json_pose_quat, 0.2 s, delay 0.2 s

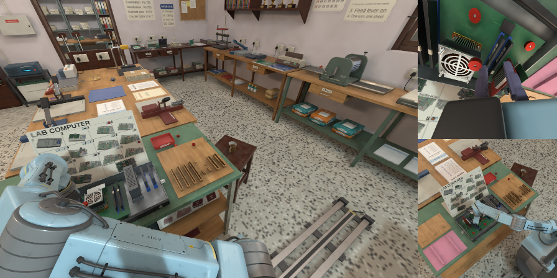R 546 383 100, 0 1 -100, -60 80 1, 27. Base. Camera 13 140 667, 67 -41 -62, -52 -85 0
{"arm": {"position": [0.546, 0.383, 0.100], "rotation": [0.001, -0.316, 0.949, 0.005], "gripper": 0.027}, "base": [0.000, 0.000, 0.000]}

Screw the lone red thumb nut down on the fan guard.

{"arm": {"position": [0.557, 0.371, 0.100], "rotation": [0.002, -0.315, 0.949, 0.001]}}
